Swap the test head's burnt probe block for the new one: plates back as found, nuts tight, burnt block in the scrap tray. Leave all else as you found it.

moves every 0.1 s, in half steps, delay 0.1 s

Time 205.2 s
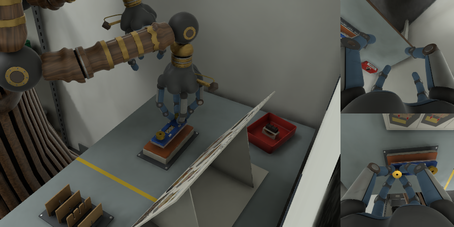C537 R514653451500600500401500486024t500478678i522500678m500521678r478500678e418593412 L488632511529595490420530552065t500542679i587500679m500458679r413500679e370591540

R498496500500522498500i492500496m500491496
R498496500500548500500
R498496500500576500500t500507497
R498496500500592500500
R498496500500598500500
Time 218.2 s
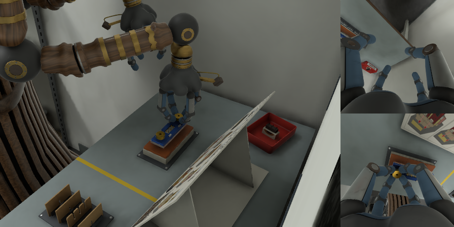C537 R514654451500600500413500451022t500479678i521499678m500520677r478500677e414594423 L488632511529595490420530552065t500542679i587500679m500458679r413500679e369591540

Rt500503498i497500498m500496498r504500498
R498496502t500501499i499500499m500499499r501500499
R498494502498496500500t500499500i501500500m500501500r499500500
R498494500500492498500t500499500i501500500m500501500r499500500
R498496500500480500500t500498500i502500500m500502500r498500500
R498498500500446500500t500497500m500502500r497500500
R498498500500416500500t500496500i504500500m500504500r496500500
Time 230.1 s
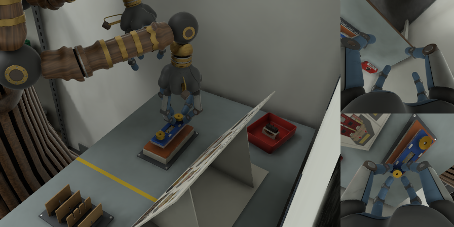C537 R514653451500600499415500553039t500470679i530500679m500529679r470500679e417594414 L488632511529595490420530552065t500542679i587500679m500458679r413500679e369591540

R498504500500456500500
R498502500500474500500
R498500500
hold
hold
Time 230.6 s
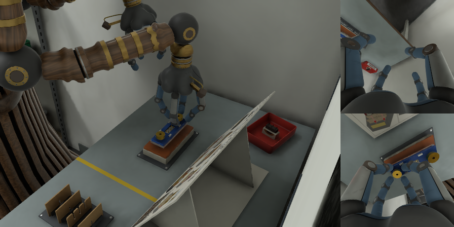C537 R514654451500600499404500527039t500470679i530500679m500529679r470500679e417593413 L488632511529595490420530552065t500542679i587500679m500458679r413500679e370591540

Rt500501500i499500500m500499500r501500500
Rt500507500i494500500m500493500r507500500
Rt500512500i489500500m500488500r512500500
Rt500511500i488500500r511500500
Rt500503499i495500498m500494498r505500498
Rt500504496i494500496m500492495r507500495
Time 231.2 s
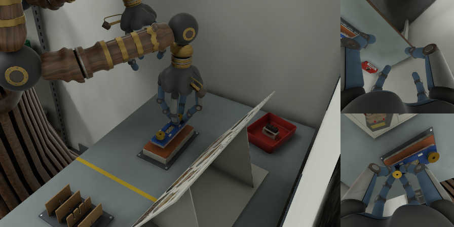C537 R514654451500600499404500527023t500479680i521500680m500521680r478500680e417593413 L488632511529595490420530552065t500542679i587500679m500458679r413500679e370591540

Rt500506495i492500494m499489493r510500493
R498498500500510500500t500505497i495500497m499493496r507500496
R498496500500526500500t500504498
R498496500500554498500
R498496500500580498500
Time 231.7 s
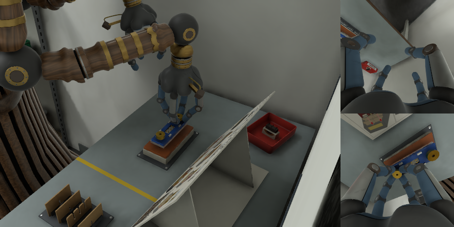C537 R514654451500600500407500536022t500479678i521499678m500521679r479500678e417594413 L488632511529595490420530552065t500542679i587500679m500458679r413500679e370591540

R498496500500594500500t500505497i495501497m499492495r507499496
R498496500500598500500t500506497i493501496m499491495r509499495
R498496500500598500500i492500496m499490495r510499495
R498496500500598500500t500506497m500490495
R498496500500598500500
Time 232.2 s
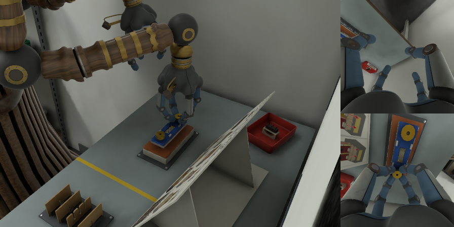C537 R514654451500600500475500597022t500479678i520500677m500521678r479500678e416594416 L488632511529595490420530552065t500542679i587500679m500458679r413500679e369591540

R498496500500598498500
R498496500500598498500
R498496500500598500500
R498496500500596500500
R498496500500594500500
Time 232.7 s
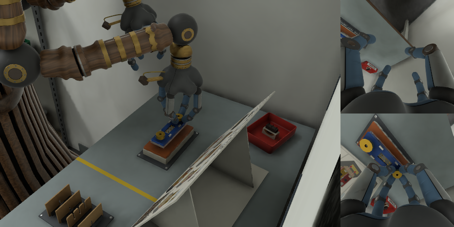C537 R514654451500600500563500578022t500479678i521500678m500521678r479500678e415594418 L488632511529595490420530552065t500542679i587500679m500458679r413500679e369591541

R498496500500594500500
R498496500500594500500
R498496500500594500500
R498496500500592498500
R498496500500592498500
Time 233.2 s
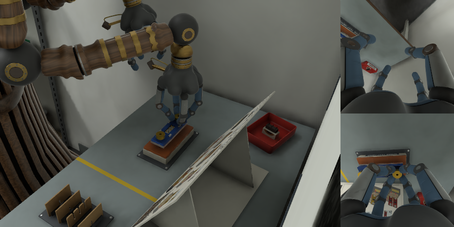C537 R514654451500600499600500508022t500479678i521500678m501521678r479500678e415594419 L488632511529595490420530552065t500542679i587500679m500458679r413500679e369591540

R498496500500594500500
R498496500500594500500
R498496500500594498500
R496496500500594498500
R496496500500594500500i493500496m498490494
